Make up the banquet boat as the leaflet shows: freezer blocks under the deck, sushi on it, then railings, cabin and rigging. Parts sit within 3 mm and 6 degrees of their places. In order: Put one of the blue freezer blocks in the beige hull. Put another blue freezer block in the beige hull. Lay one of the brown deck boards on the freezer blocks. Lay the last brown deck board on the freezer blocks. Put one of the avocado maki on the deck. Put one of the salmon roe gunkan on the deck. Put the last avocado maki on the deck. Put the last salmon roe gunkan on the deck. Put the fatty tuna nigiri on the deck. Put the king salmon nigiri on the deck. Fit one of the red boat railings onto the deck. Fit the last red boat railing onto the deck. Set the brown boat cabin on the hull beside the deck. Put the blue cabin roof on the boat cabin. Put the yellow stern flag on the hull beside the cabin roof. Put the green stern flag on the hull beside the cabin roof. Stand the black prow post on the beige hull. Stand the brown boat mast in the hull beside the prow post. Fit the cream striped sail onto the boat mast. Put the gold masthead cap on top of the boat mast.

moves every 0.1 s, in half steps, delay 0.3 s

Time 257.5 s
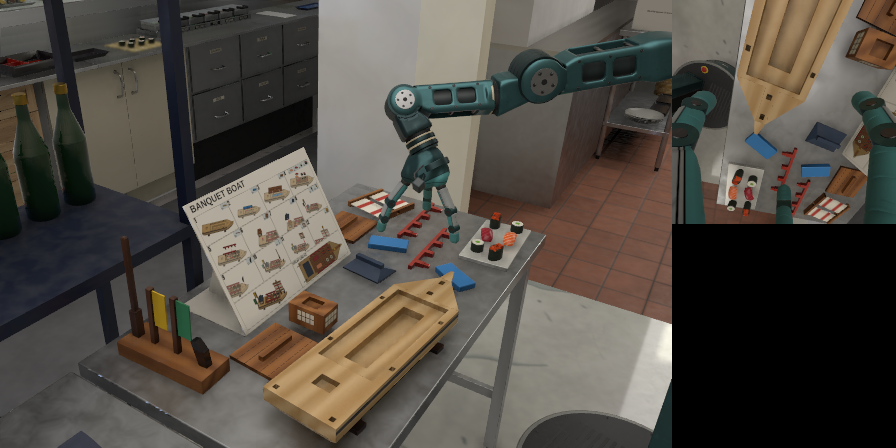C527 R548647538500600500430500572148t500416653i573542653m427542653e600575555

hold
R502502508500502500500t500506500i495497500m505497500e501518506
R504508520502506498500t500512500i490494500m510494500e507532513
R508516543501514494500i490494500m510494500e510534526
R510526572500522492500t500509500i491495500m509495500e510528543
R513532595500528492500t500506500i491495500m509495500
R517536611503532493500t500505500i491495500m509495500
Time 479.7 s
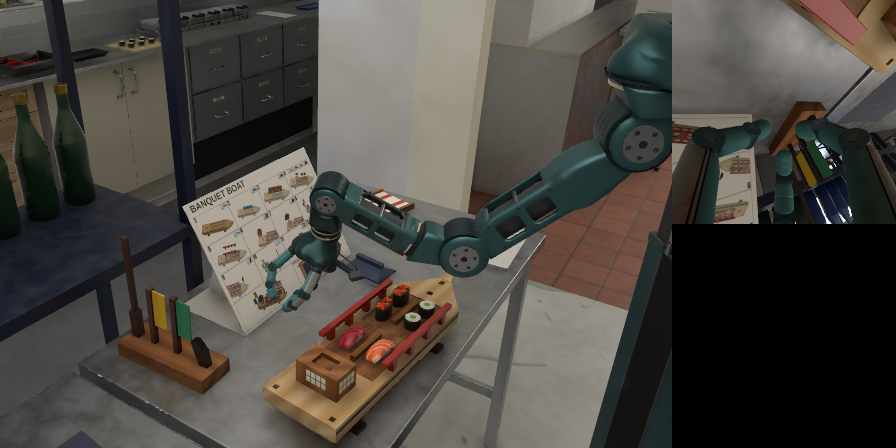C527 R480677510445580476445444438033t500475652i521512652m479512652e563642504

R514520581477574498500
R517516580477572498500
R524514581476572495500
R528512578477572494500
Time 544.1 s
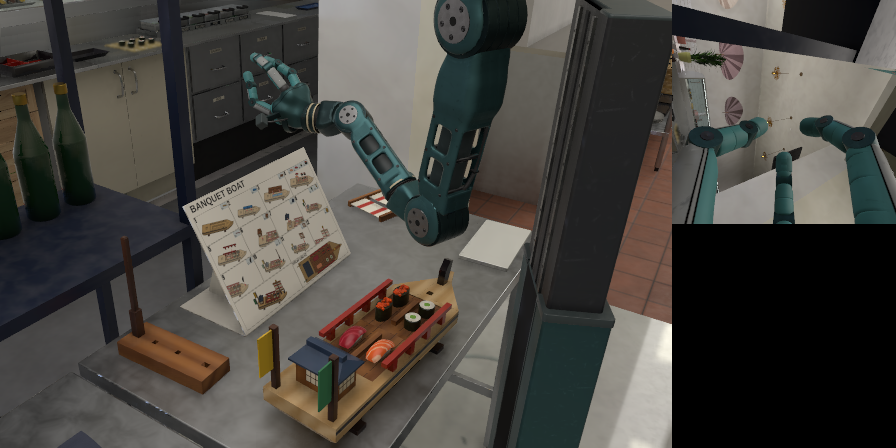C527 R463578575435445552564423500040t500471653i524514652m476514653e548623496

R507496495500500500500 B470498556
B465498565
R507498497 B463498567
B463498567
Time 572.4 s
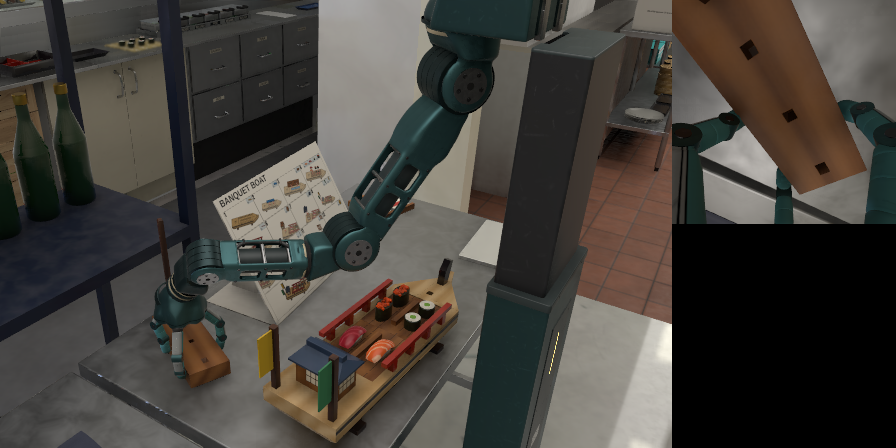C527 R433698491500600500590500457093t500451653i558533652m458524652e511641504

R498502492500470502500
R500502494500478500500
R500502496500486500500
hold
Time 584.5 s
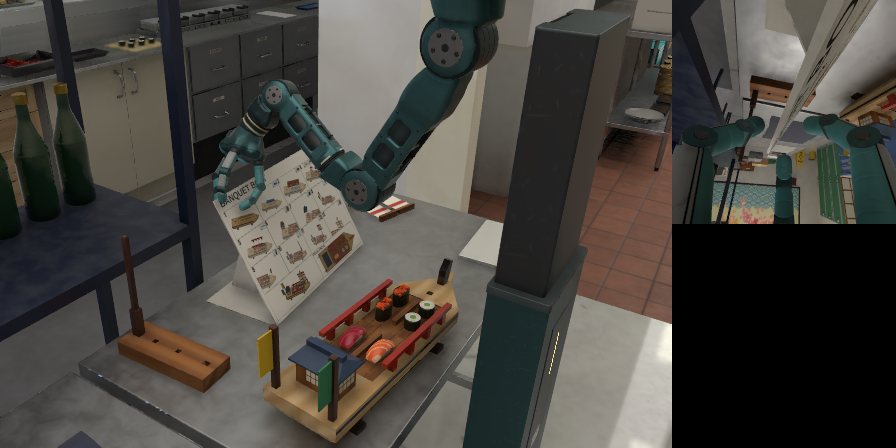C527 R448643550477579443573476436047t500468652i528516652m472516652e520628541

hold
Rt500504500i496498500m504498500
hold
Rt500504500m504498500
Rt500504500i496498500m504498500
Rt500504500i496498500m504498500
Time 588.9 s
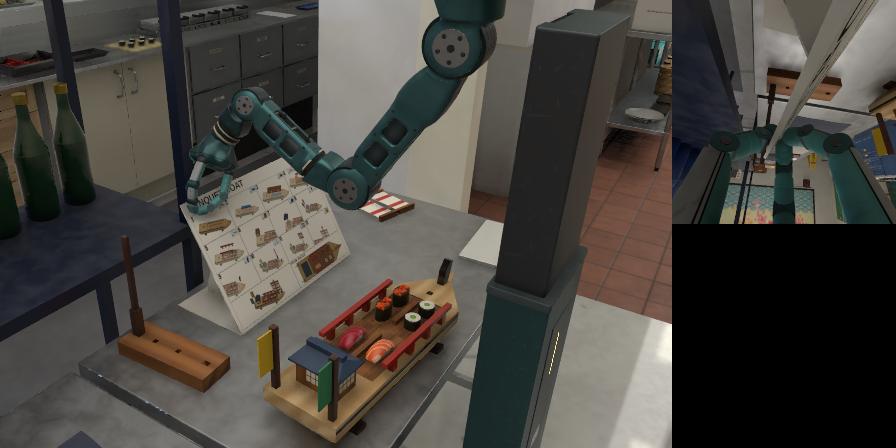C527 R432644542472579446567476430002t500487652i506504650m494504650e513626537

Rt500492500i509505501
Rt500497500
hold
hold
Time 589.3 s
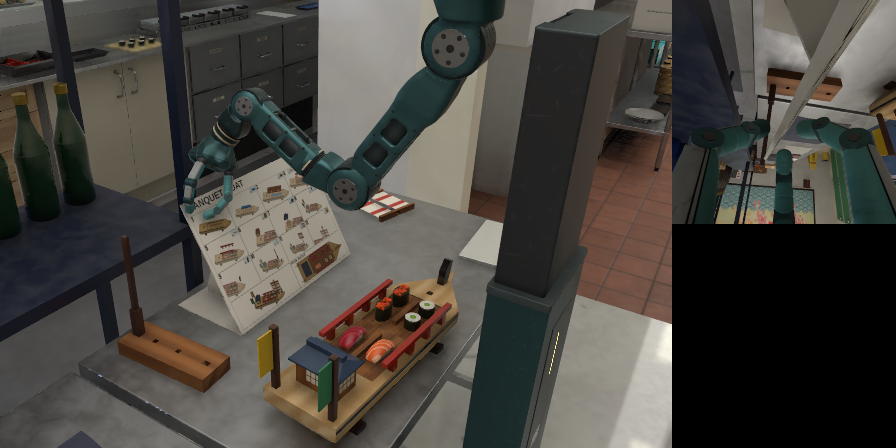C527 R432644542472579446567476430037t500472652i523513652m477513652e513626537

hold
R502492506
R506480512
R512466524
R518452534
R522440544498502500500
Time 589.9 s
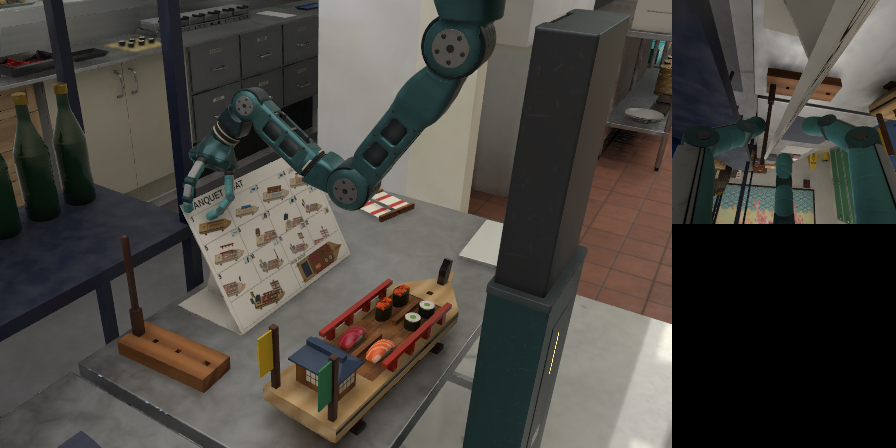C527 R432644543472579446567476430044t500469652i526515652m474515653e513626537

R524434552496506502500
R524442560486518506500
R522452566478534510500
R520462570470544512500
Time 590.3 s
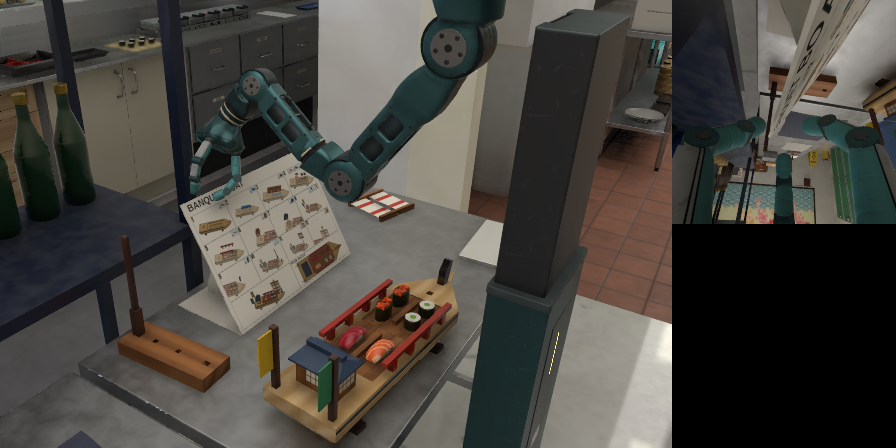C527 R436634550471579446567476429044t500469652i526515652m474515653e511623542

R520468568466548514500
R518472568464550516500
R514474568462550518500
R510474570458550520500
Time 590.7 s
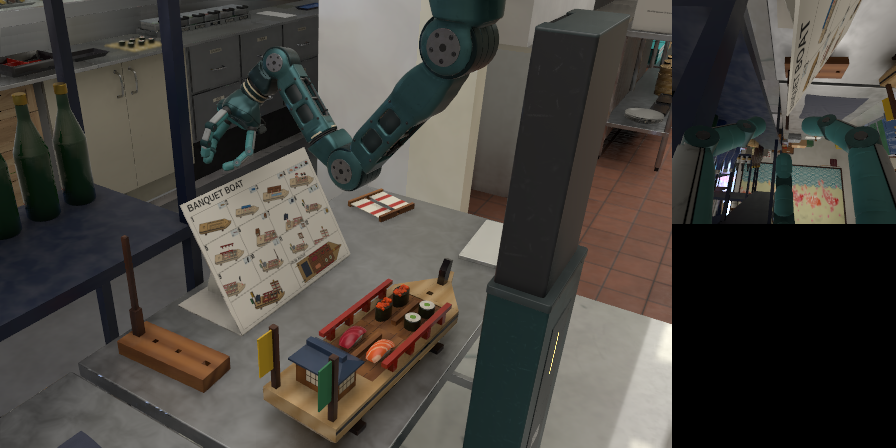C527 R440623564454568443551469420044t500469652i526515652m474515653e514622551

R510474572456550522500
R508472572456548524500
R506474572454548526500
R507474574450546528500
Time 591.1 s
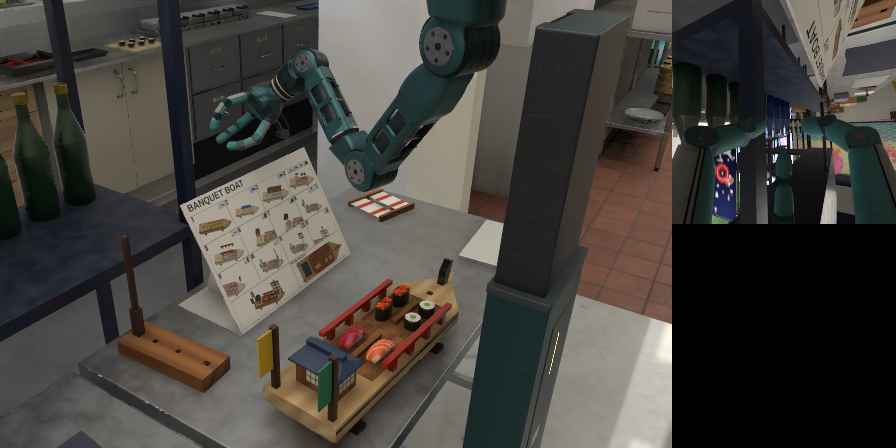C527 R443616579425544450526450418044t500469652i526515652m474515653e523624554

R507472574448544530500
R505472576448542532500
R505472576448540534500
R503472576448538536500
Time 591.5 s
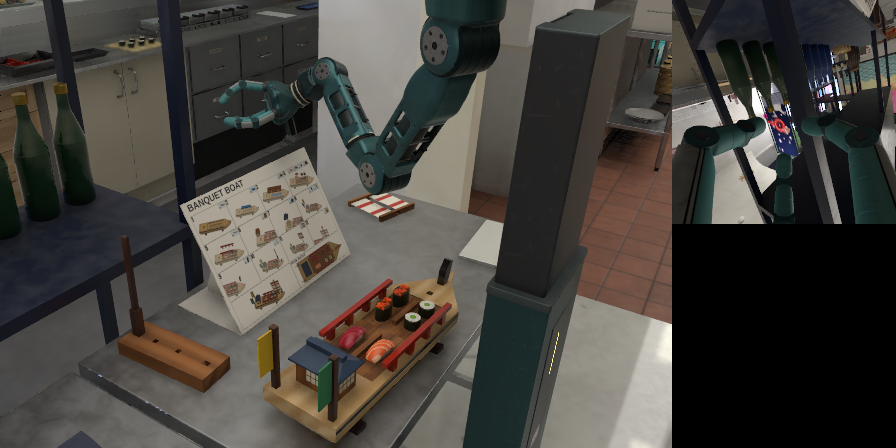C527 R444609596405512471511426434044t500469652i526515652m474515653e530626555

R503470578446536540500
R503468576446532544500
R505468576446530546500
R505470574446526546500
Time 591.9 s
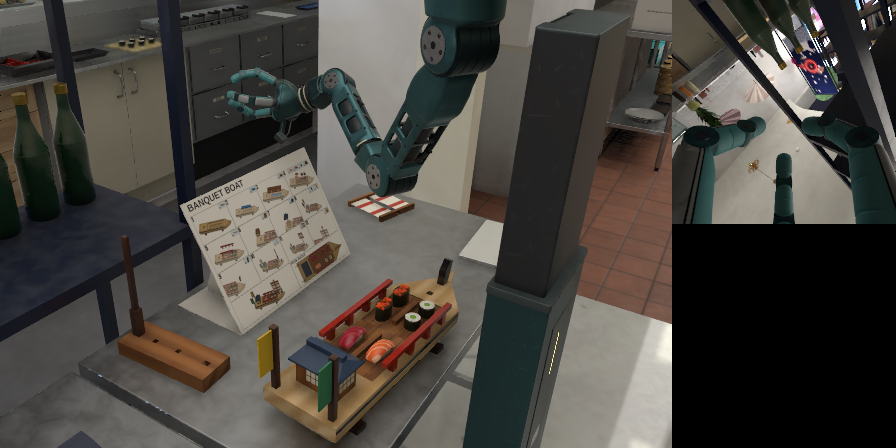C527 R445602613402481502517409463044t500469652i526515652m474515653e533627555

R502470572448524546500
R502470566454522544500
R502474556460518540500
R502482540472512530500
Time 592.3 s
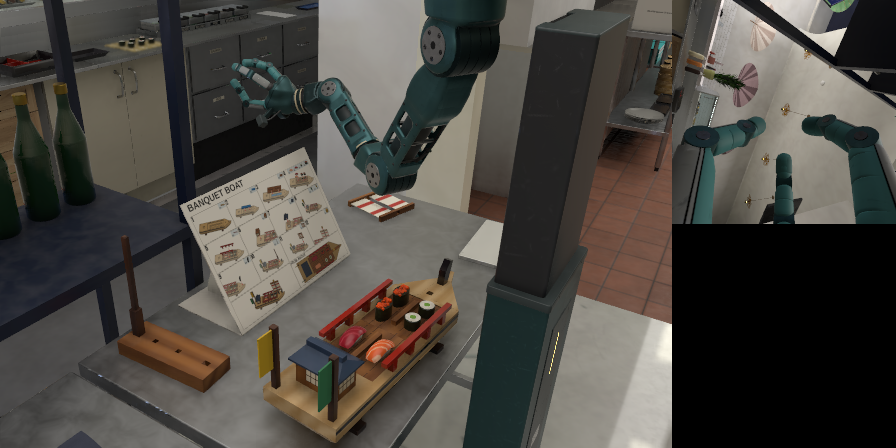C527 R446594631417457536544410495044t500469652i526515652m474515653e532627556

R502490524482506518500
R502496510492504508500
hold
R500500500500500500500
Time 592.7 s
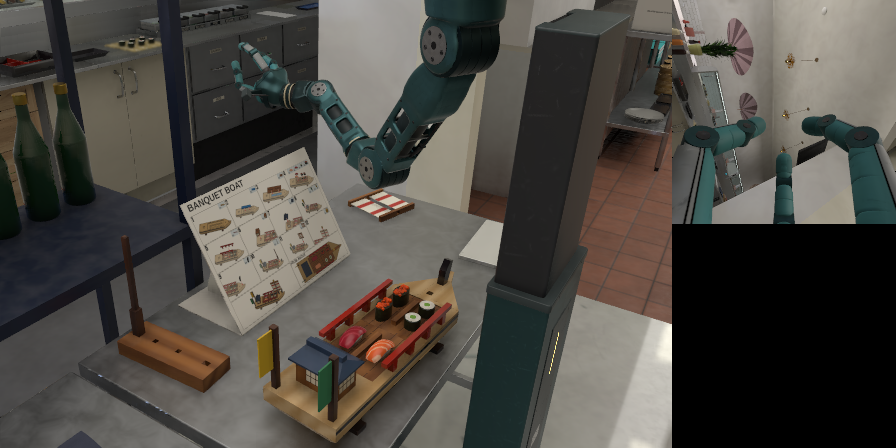C527 R447588644437450559568428511044t500469652i526515652m474515653e529624558

hold
hold
B499500500
B491500502
B477500504
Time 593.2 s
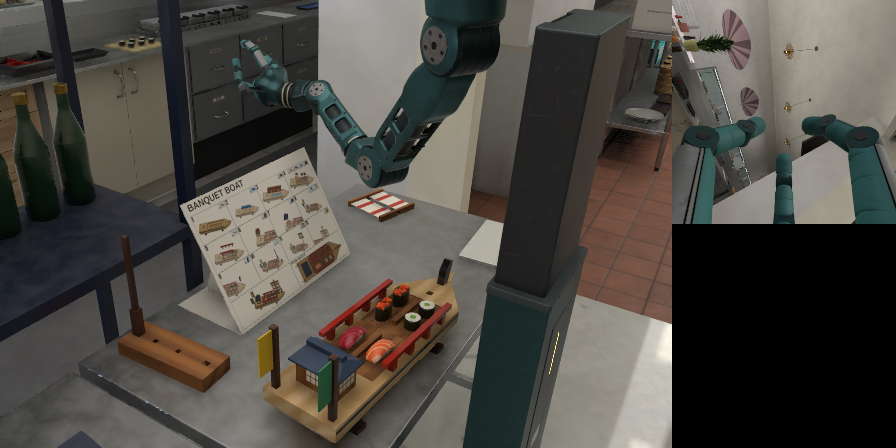C527 R447588645440450562571431513044t500469652i526515652m474515653e528624559

B462500508
B452499511
B446499512
B446499510
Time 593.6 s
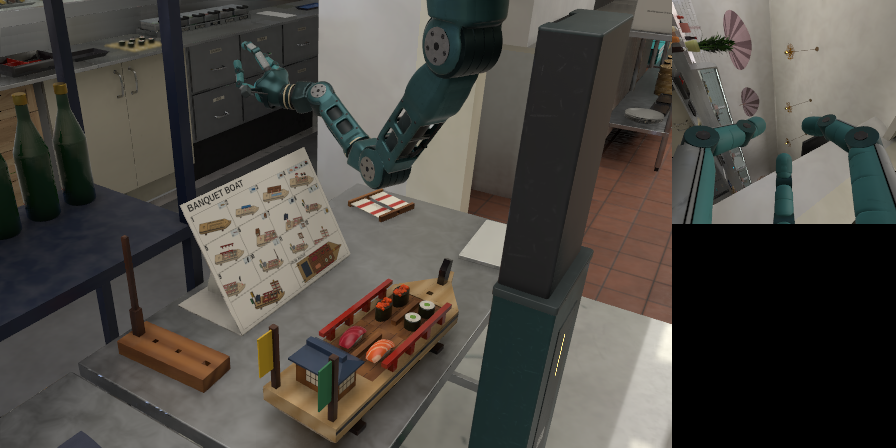C527 R449589644439450562571431514044t500469652i526515652m474515653e532624556

B451500508
B463500507
B478500505
B492500504
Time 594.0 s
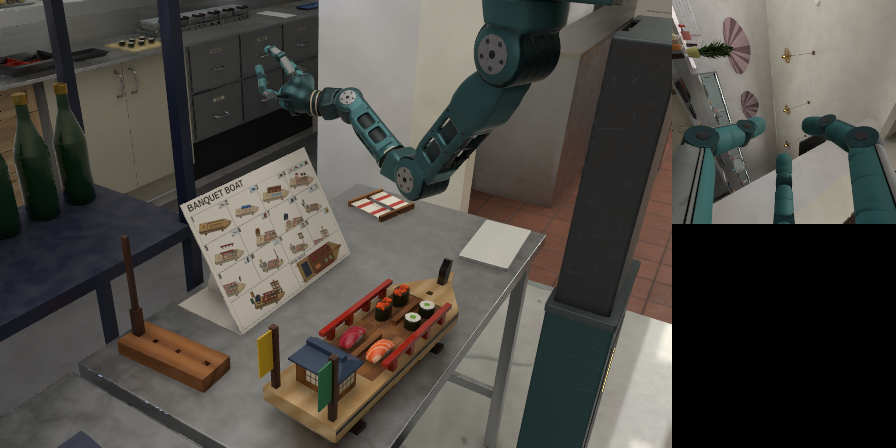C527 R466587626438449560571431515044t500469652i526515652m474515653e549624543

B499500506
B501500515
B501500526
R502496494 B501500535
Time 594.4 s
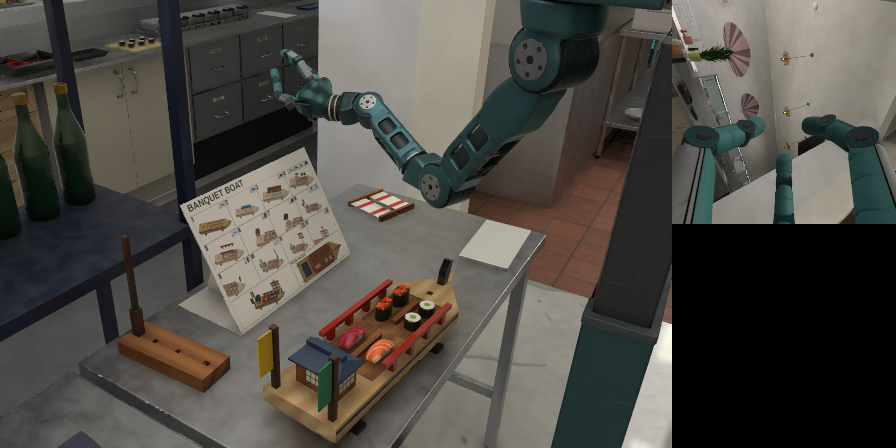C527 R473587618437449559571431517044t500469652i526515652m474515653e558624536

B500500544
B500500552
R496502499 B500500559
B500500565
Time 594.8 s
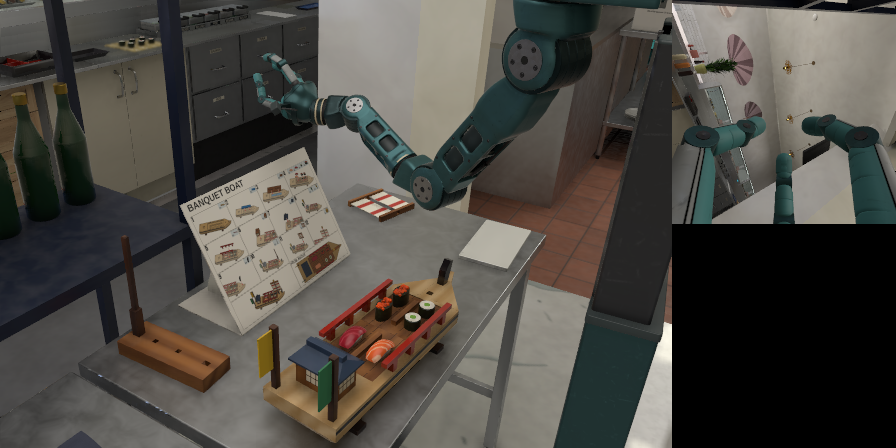C527 R463588610433450554569431522044t500469652i526515652m474515653e554624533

R498500500 B500500571
B500500576
R501498496 B500500578
B499500579
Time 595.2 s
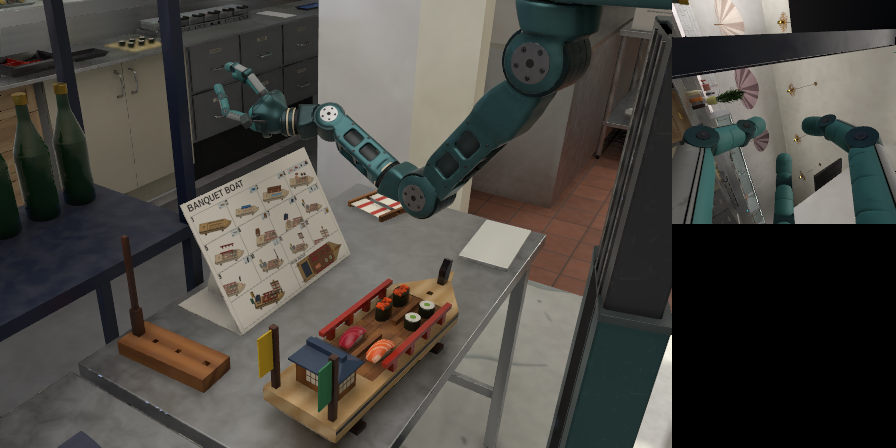C527 R443588583424450542564431533044t500469652i526515652m474515653e547624524

B499500581
B500500581
B500500579
B500500575
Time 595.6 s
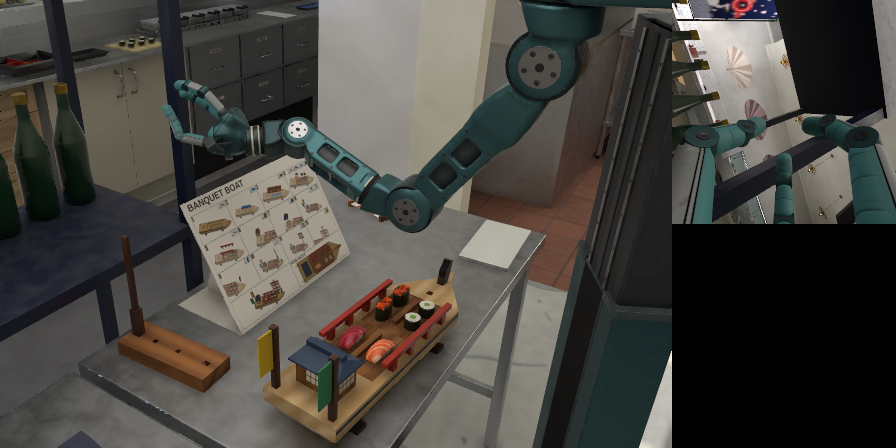C527 R426588543417450523555431547044t500469652i526515652m474515653e540624510

B500500572
B500500567
B500500560
B500500553
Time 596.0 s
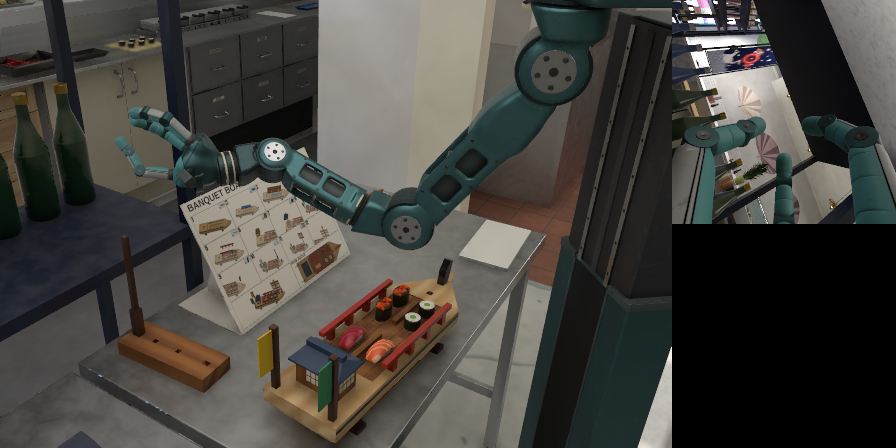C527 R417588500414450502542431559044t500469652i526515652m474515653e536624494

R500500503 B500500546
B500500537
B500500528
R499498503 B500500519
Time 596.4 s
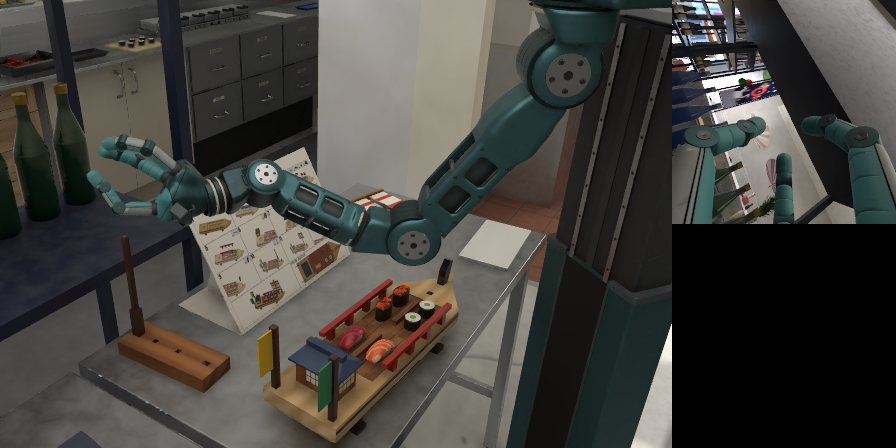C527 R418588465415450486530431566044t500469652i526515652m474515653e536624482

B500500509
R500500504
hold
hold
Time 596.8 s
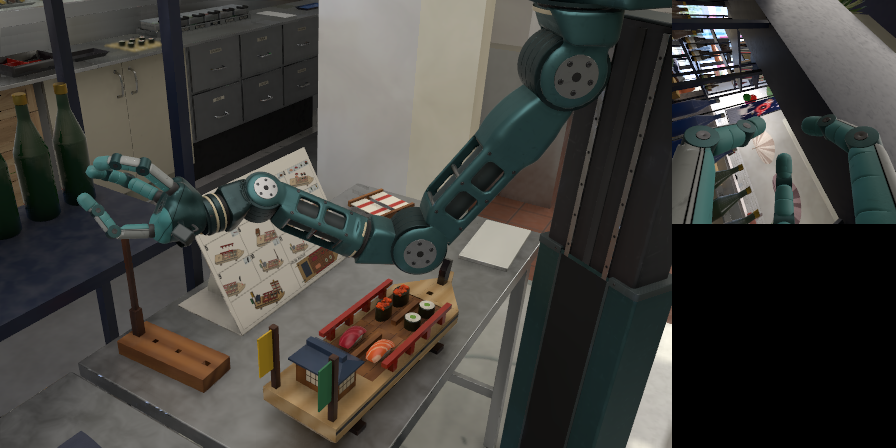C527 R421588448416450478524431568044t500469652i526515652m474515653e537624476

hold
hold
R500502500
R500510500e500510500
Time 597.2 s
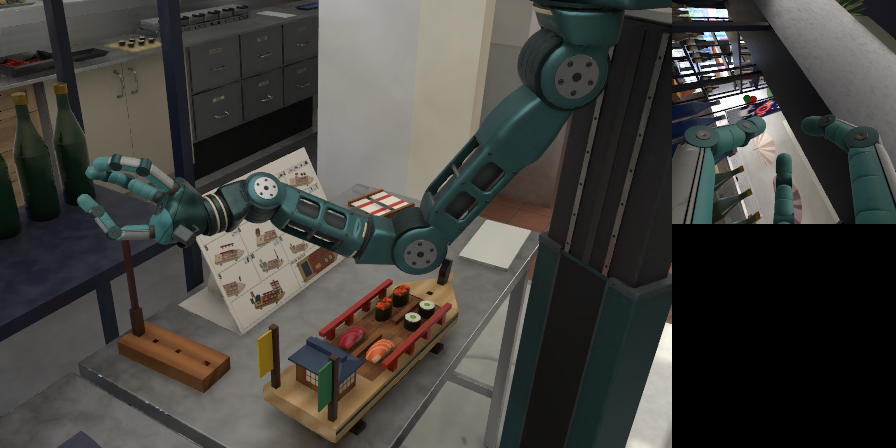C527 R421588448416450478524431568044t500469652i526515652m474515653e537624476

R500524500e500524500
R500538500e500536500
R500548500e502542499
R500550500e503544501
R500546500e502542499
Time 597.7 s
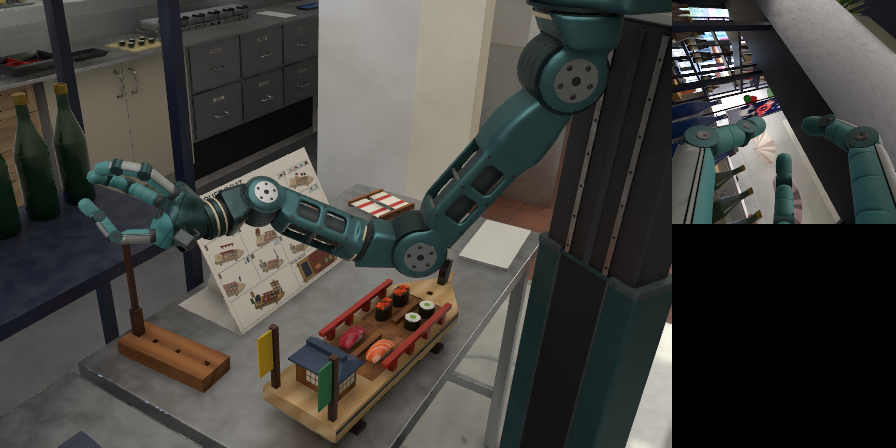C527 R421590449416450478524431568044t500469652i526515652m474515653e537626476

R500540500e500540500
R500540500e500540500
R500538500e500540500
R500540500e500540500
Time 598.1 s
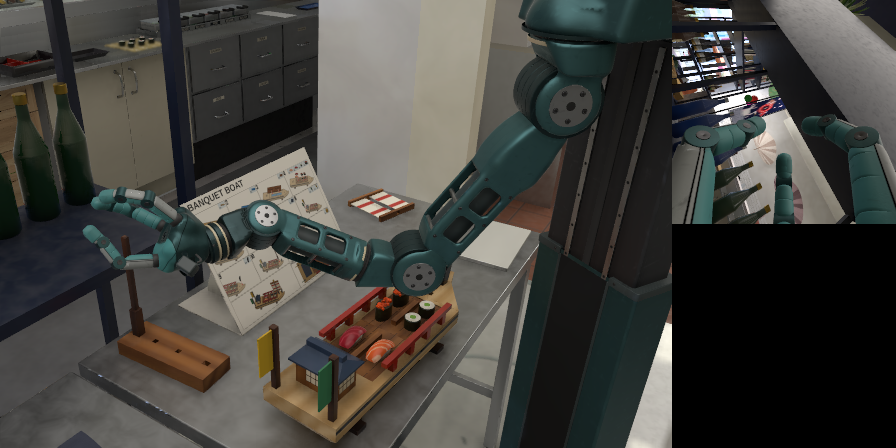C527 R421601449416450478524431568044t500469652i526515652m474515653e537636476

R500538500e500540500
R500540500e500540500
R500536500e500540500
R500526500e497538499
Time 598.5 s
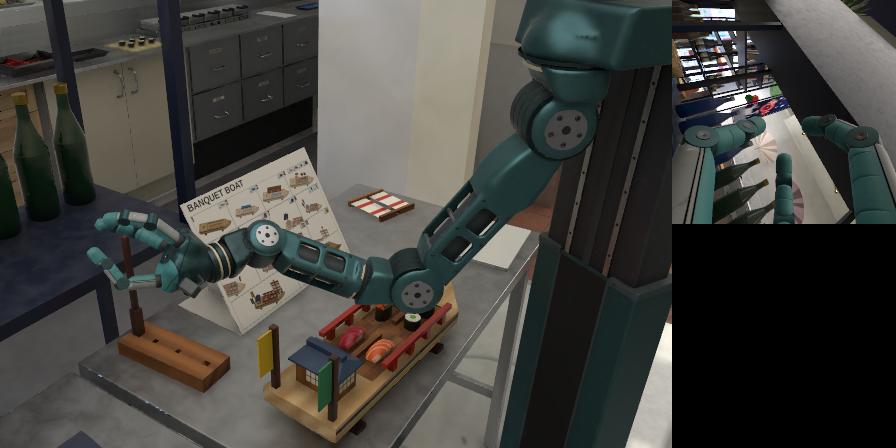C527 R421610449416450478524431568044t500469652i526515652m474515653e537644476

R500512500e497522499
hold
hold
hold
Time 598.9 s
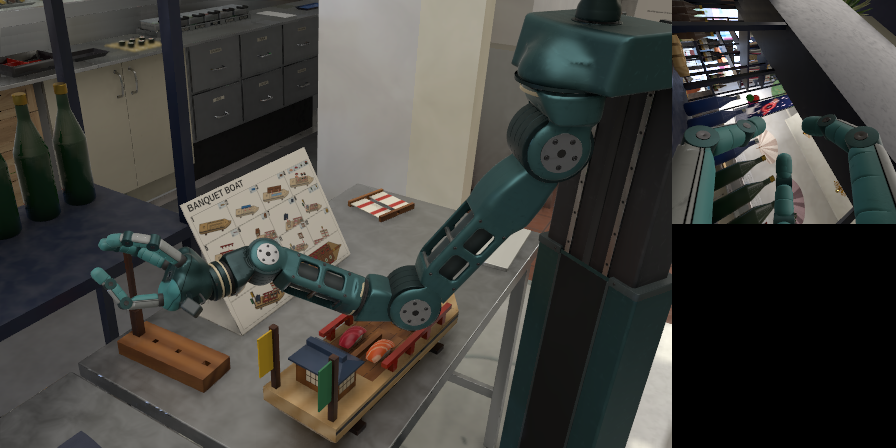C527 R421617449416450478524431568044t500469652i526515652m474515653e537653476

hold
R498508508494502497500t500504500i497498500m503498499
R496518521486506492500t500503499i496498499m505497498
R494532538475510484500t500510497i487492495m514492494
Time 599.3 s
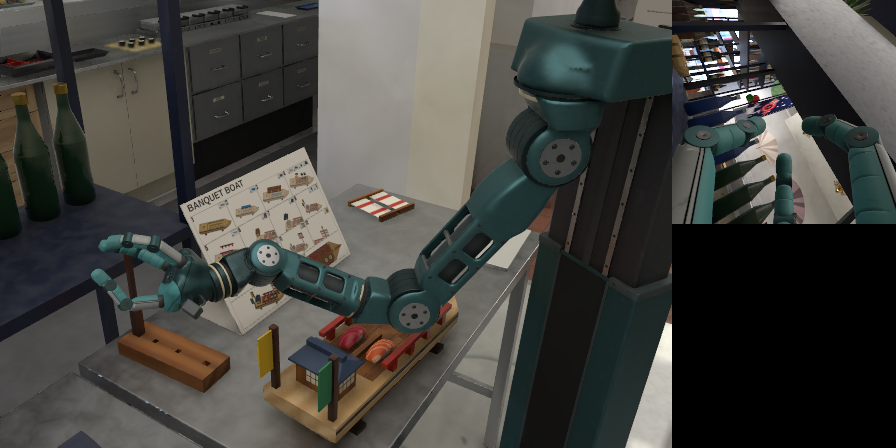C527 R421618449416450478524431568044t500469652i526515652m474515653e537654476

R492546555465516479500t500500501i500500501m500500501
R491562572455520473500t500506499i493496498m507496498
R490570582446524471500t500497502i505503503m495503503
R490574587443526473500
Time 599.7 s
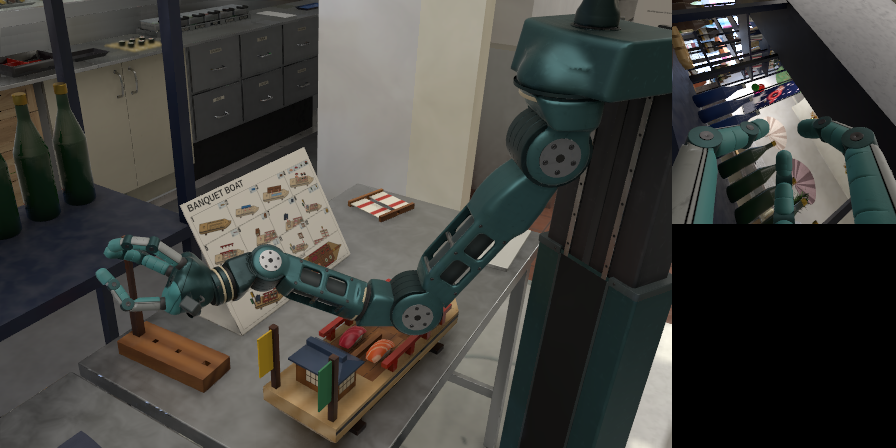C527 R420623455411455490522439576029t500476651i519511650m482511650e538655476

R492574590443526477500t500497501
R496576590446526478500
R500574588451524482500
R502566580458522487500
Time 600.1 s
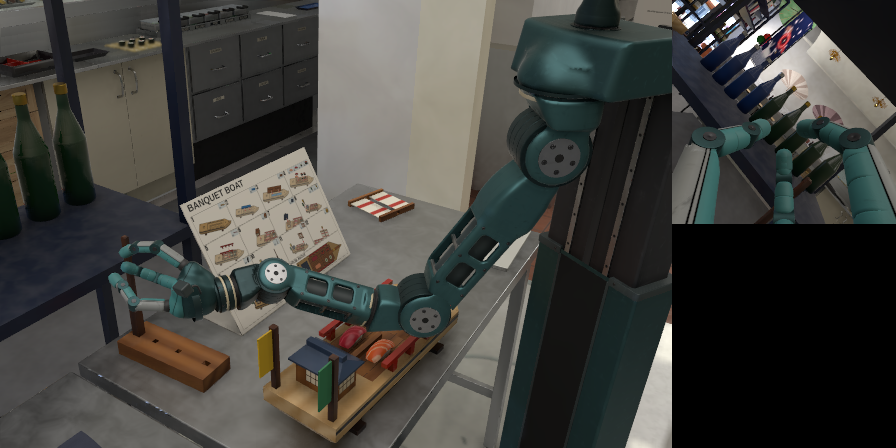C527 R418638474405476521528468591034t500474652i522513652m479512652e542657478

R503554565470520492500
R494532542484512496500
R486510520
R488500507
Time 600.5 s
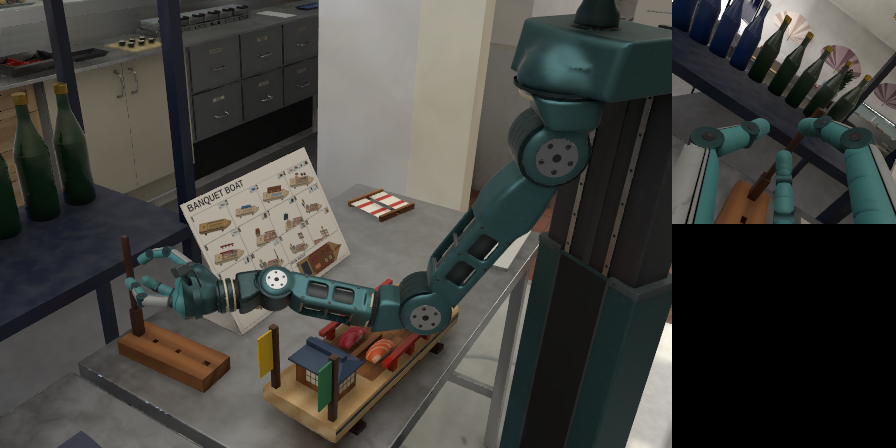C527 R418654493409498541541496591036t500474652i523513653m478513652e543658481

hold
hold
hold
hold
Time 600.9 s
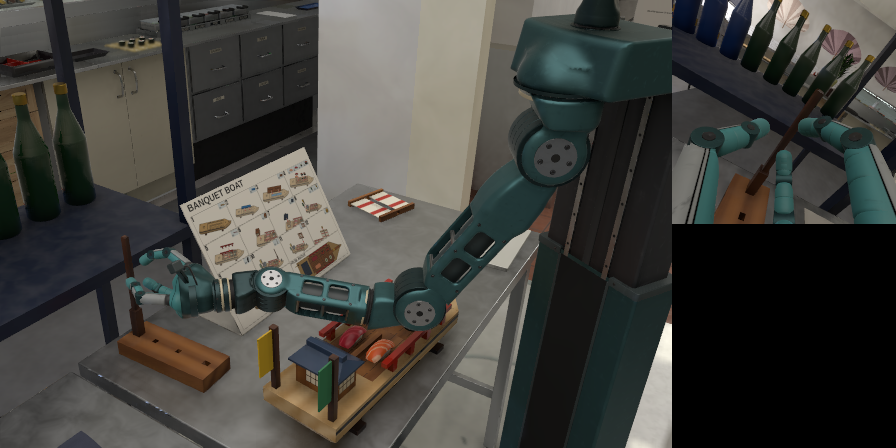C527 R416657497410501544544500590036t500474652i523513653m478513652e541657482

hold
R499502498
hold
R499500498
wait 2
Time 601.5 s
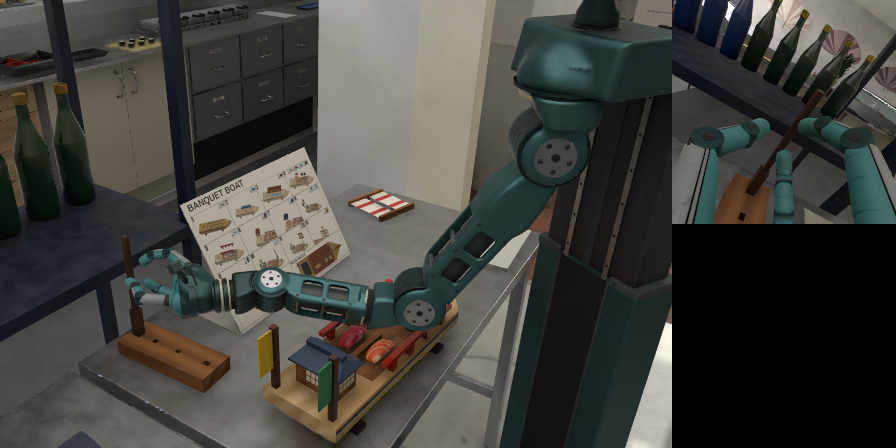C527 R416657497410501544544500590036t500474652i523513653m478513652e541656482

R507502505500502500500
R513502511
R514504520500504500500
R509506527
R497506523
R486502515500502500500
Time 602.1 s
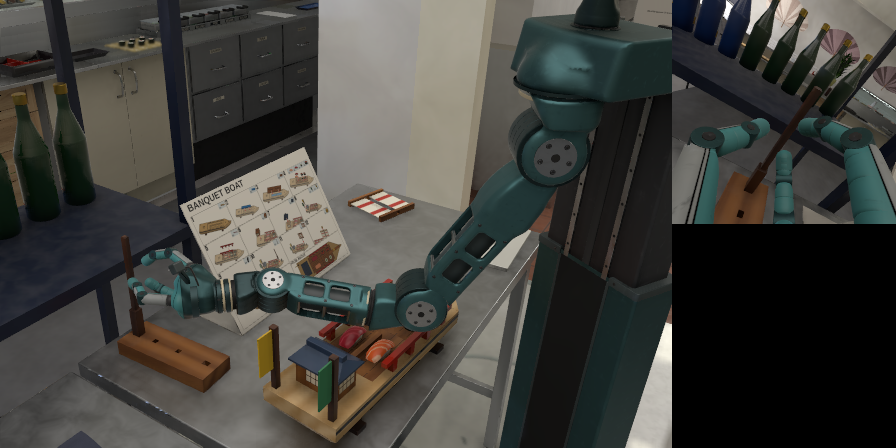C527 R417657498411501545545500589036t500474652i523513653m478513652e542657482

hold
R497500502
hold
hold
